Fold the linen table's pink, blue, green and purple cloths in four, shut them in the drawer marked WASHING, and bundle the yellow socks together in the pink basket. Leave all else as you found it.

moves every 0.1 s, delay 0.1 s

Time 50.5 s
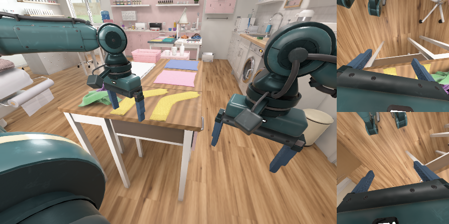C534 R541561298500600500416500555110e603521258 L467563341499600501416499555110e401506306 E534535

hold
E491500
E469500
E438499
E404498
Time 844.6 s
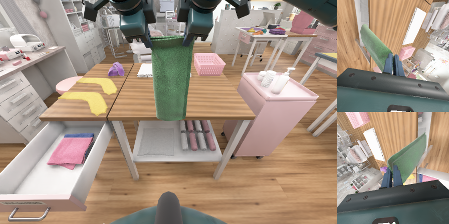C539 R512522361485574566501567425005e587508301 L485523362513573567499433574005e412496291 E500540

hold
hold
hold
hold
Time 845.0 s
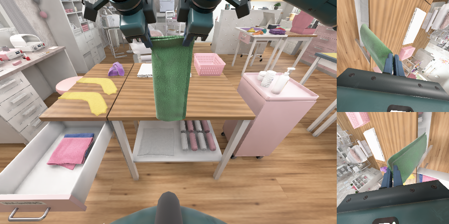C539 R512522361485574566501567425005e587508301 L485523362513573567499433574005e412496291 E500540

hold
hold
hold
B500502500
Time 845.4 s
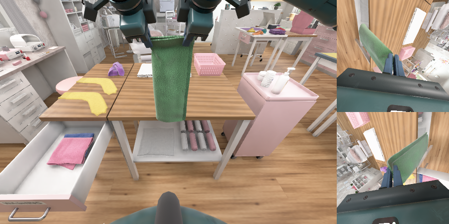C539 R512522361485574566501567425005e587508301 L485523362513573567499433574005e412496291 E500540

B500505500
B500508500
B500511500
B500513500
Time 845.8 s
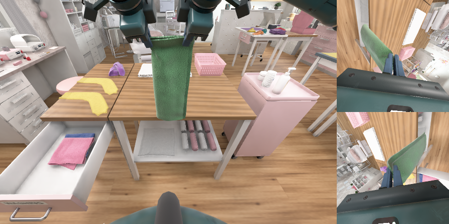C539 R512522361485574566501567425005e586508301 L485523362513573567499433574005e411495291 E500540

B500516500
B499518500
B499521500
L499500499 B500523500
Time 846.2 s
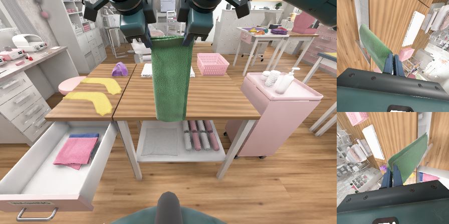C539 R512522361485574566501567425005e586508301 L485523362513573567499433574005e411495290 E500540

B500525500
B500527500
B499529500
B499531500
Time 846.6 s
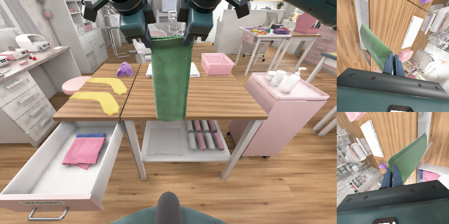C539 R512522361485574566501567425005e585508301 L485523362513573567499433574005e410496290 E500540

B499533500
B500534500
B500536500
B499537499
